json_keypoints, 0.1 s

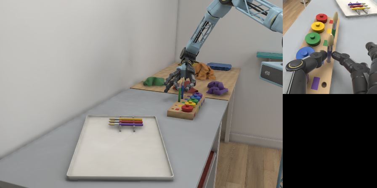R 406 -499 92, 32 76 -57, 93 -38 1, 9, tips 0 -18 176, 30 95 176, 0 14 178, -30 95 176. Base. Camera 962 1182 510, -18 -95 -25, -98 18 4
{"arm": {"points": [367.7, -589.7, 160.5, 392.2, -492.9, 92.3, 419.3, -504.1, 92.6], "thumb": [0.0, -18.5, 175.5], "index": [30.3, 95.2, 176.0], "middle": [0.0, 14.2, 178.0], "ring": [-30.3, 95.0, 176.3]}, "base": [0.0, 0.0, 0.000]}

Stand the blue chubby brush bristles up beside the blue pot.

{"arm": {"points": [368.3, -589.8, 160.2, 389.7, -491.7, 92.0, 423.1, -505.4, 92.4], "thumb": [0.0, -23.5, 175.5], "index": [30.3, 98.5, 174.6], "middle": [0.0, 19.2, 178.0], "ring": [-30.3, 98.4, 174.8]}}
